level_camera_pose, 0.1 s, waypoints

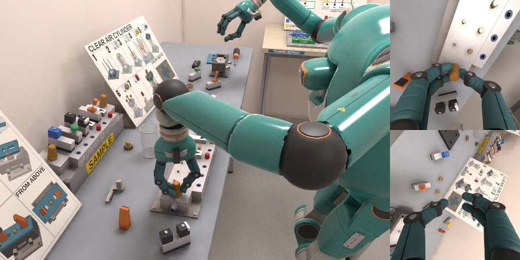R 113 364 1271, -68 65 -35, -51 -75 -41, 26, tips 0 -22 145, 12 21 147, -12 21 147. L -42 528 595, 1 100 0, 99 -1 14, 9, tips 0 14 145, 12 -13 147, -12 -11 146. Base. Camera 1438, 0 53 85, 100 0 0
R528591568432565465449425459026t500500500i500500500m500500500 L489632399501600500599499514009t500500500i500500500m500500500 B500500500

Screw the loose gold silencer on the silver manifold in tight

R528591568433565465449425458026i500499499m500499500 L489632399502600500600498506000t500481491i500518493m500515493
